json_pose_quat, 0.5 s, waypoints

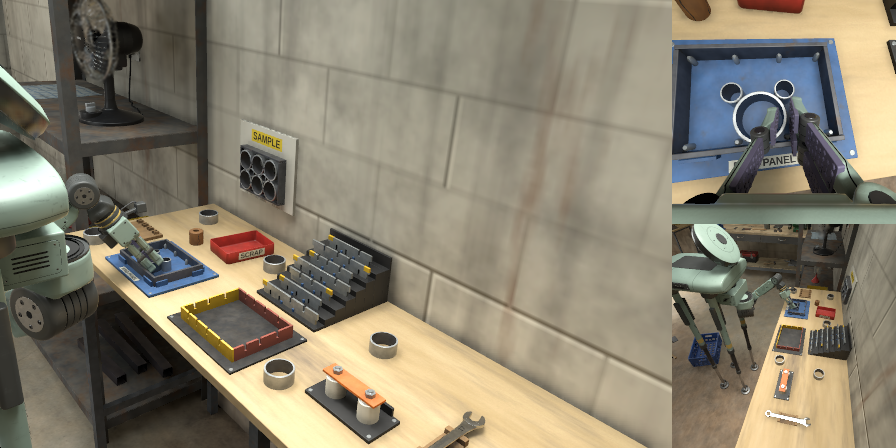R 527 249 39, 57 -14 -81, -10 -99 9, 13. Camera -44 -997 697, 65 67 -37, 74 -67 7
{"arm": {"position": [0.527, 0.249, 0.039], "rotation": [0.061, 0.951, -0.036, 0.300], "gripper": 0.013}}

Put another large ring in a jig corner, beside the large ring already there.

{"arm": {"position": [0.524, 0.283, 0.088], "rotation": [0.043, 0.952, 0.021, 0.303], "gripper": 0.022}}
